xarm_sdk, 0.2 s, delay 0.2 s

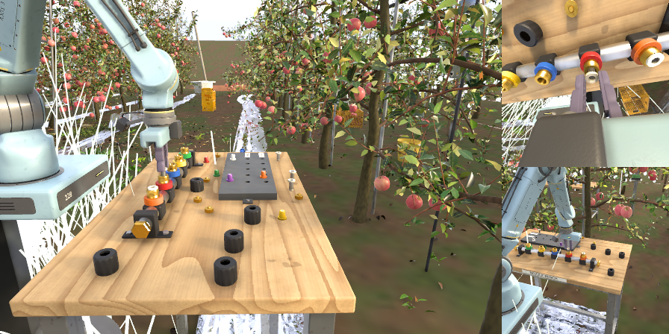R 451 -113 949, 0 0 -100, -1 -100 0, 18. Camera 638 -800 1155, 1 95 -30, 100 -1 0
arm.set_servo_cartesian([450.9, -113.3, 949.3, 180.0, -0.1, -0.7])
arm.set_gripper_position(212)

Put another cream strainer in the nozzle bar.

arm.set_servo_cartesian([450.1, -113.2, 940.0, 179.9, -0.1, -0.6])
arm.set_gripper_position(99)
